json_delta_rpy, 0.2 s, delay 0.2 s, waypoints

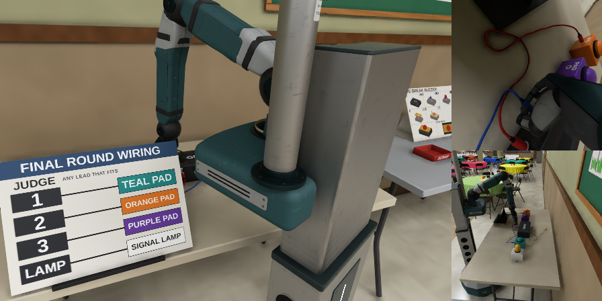R 477 34 32, 2 -53 -85, 43 77 -47, 2, tips 18 34 106, 19 57 107, 6 45 62. Base. Camera -287 526 583, 64 -65 -41, -70 -71 4

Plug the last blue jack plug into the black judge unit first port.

{"arm": {"position": {"x": 6.0, "y": -2.1, "z": -0.1}, "rotation": {"roll": -0.2, "pitch": -0.3, "yaw": -0.2}, "grip": 0.01, "thumb": {"thumb_x": 1.0, "thumb_y": 6.4, "thumb_z": -2.0}, "index": {"index_x": 1.9, "index_y": -7.9, "index_z": -5.6}, "middle": {"middle_x": 0.0, "middle_y": -0.8, "middle_z": 0.6}}}
